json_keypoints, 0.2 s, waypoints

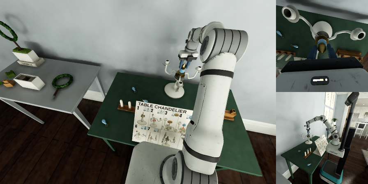R 711 -5 1036, 1 0 -100, 26 -97 0, 35. Base. Head 13 52. Camera -3 167 1570, 60 14 -78, 23 -97 0
{"arm": {"points": [709.2, -5.4, 1156.2, 703.3, 21.5, 1036.1, 717.8, -31.9, 1036.2]}, "base": [0.0, 0.0, 0.000], "head": [0.228, 0.901]}

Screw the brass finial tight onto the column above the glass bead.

{"arm": {"points": [709.3, -5.7, 1155.7, 693.8, 21.2, 1035.7, 727.1, -31.6, 1035.7]}, "base": [-0.3, 0.0, 0.000]}
